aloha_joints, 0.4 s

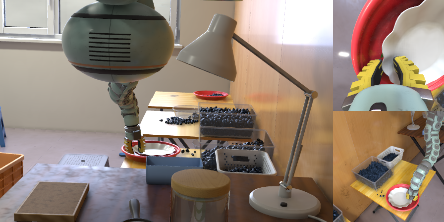R joints 33 4 -22 13 -54 -23 -28, 578 5 27, 8 -15 -99, 43 -89 17, 24. Torso joints 526. Camera -1463 -225 646, 98 5 -21, 6 -100 4
[0.578, 0.070, -0.388, 0.221, -0.945, -0.399, -0.495, 0.27, 0.526]

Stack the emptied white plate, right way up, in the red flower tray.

[0.469, 0.028, -0.463, 0.296, -1.144, -0.427, -0.559, 0.73, 0.527]
